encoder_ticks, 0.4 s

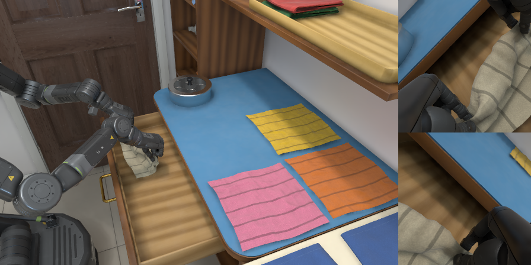R joints 48 19 -56 80 20 -62 41, 591 -74 703, 4 1 -100, 98 18 4, 0, tips 15 39 126, 17 52 126, 6 45 63, -10 43 56, -22 42 51. L joints 32 21 -40 98 15 -73 31, 521 104 712, 0 0 -100, -98 18 0, 0, tips 15 -39 125, 16 -53 126, 6 -45 63, -10 -43 56, -22 -42 51. Torso joints 237. Base. Camera 476 -942 1470, 25 75 -61, 94 -34 -3
2596,2265,1415,2956,2274,1345,2511,0,15,39,126,17,52,126,6,45,63,-10,43,56,-22,42,51,2414,2283,1598,3165,2214,1213,2404,0,15,-39,125,16,-53,126,6,-45,63,-10,-43,56,-22,-42,51,237,0,0,2048

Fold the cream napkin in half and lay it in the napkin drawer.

2583,2291,1422,3031,2273,1299,2526,0,16,53,121,18,41,122,6,45,63,-10,43,55,-22,42,51,2410,2285,1597,3173,2212,1211,2406,0,16,-51,121,18,-43,122,6,-44,63,-11,-42,56,-22,-42,51,237,0,0,2048
